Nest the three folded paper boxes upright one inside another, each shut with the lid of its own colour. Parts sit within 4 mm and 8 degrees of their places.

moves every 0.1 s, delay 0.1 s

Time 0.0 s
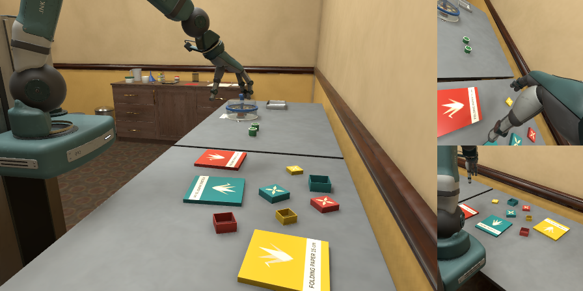C518 R507538487500600501592500540096t515488623i521606624m504606625e412441441

hold
Rm500498500
Ri498500500m500481499
Ri496500500m500456485
Ri495500500m501445462
Rm502459456
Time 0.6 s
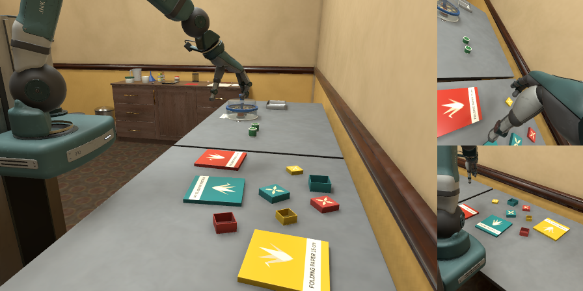C518 R507538487500600501592500540086t515488623i518605624m504573618e412441441

Ri498500500
Rm501496487
Rm501499493
Rt500501500i499499500m500500495
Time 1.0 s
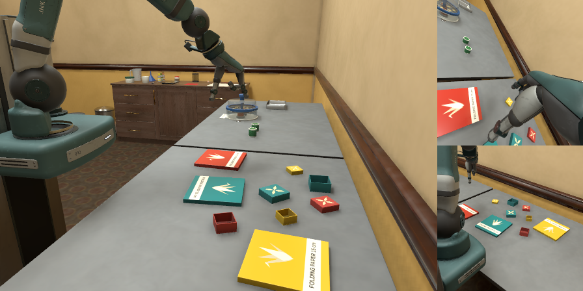C518 R507538487500600501592500540072t515488623i516605624m506544579e412441441

R502503494499500499500t500511501i499489501
R506508484498501498500t500514501
R511514472497501498500t500515501i500486501
R515519463496502497500t500513500i500487500
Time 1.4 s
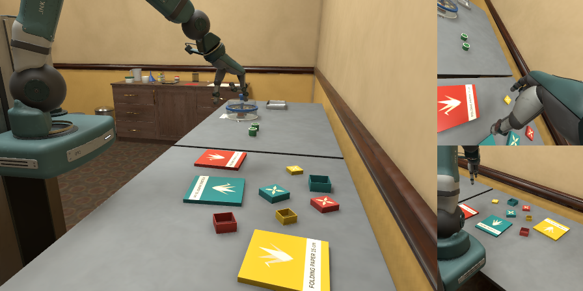C518 R508540483501600499592499539055t515499624i515595625m506544574e413441441

R517522457495502496500t500505500i501498500
R517523454494502496500t500513500i501489500m500500498
R518523453493502496500t500505500i500495500m501500500
R519523452493502496500
